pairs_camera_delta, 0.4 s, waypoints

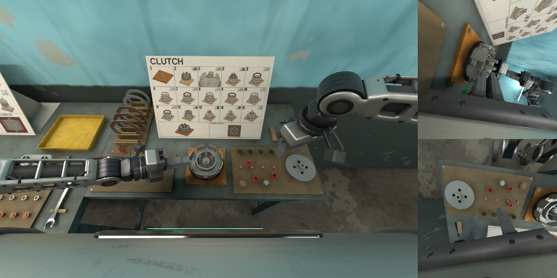R 230 34 446, 0 54 84, -94 28 -18, 42. L -75 73 492, 90 -7 43, 31 -61 -73, 8. Base. Head 0 57. Camera 527, 0 -54 -84

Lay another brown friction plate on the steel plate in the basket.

R: position x=+0 y=+0 z=+0 | L: position x=-67 y=-44 z=+3 rotation rx=-15.9 ry=-19.2 rz=-7.5 grip=+12 | base forward=+0 left=+0 turn_left=+0.0 | head pan=+0.1 tilt=-0.1
